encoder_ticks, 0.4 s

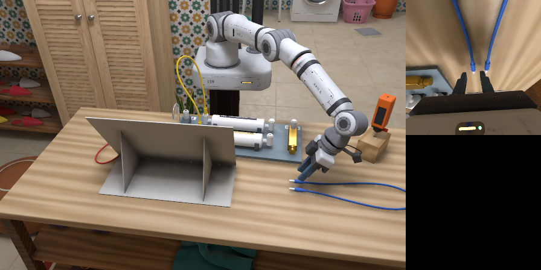R joints -32 77 35 -22 86 -48, 693 295 844, -4 -47 -88, 100 -8 0, 30. Torso joints 521. Base. Camera 1548 103 1597, -80 -11 -58, -11 99 -3
1685,2924,2445,1796,3027,1498,30,521,0,0,2048

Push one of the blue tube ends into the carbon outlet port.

1684,2961,2420,1789,3018,1499,30,521,0,0,2048
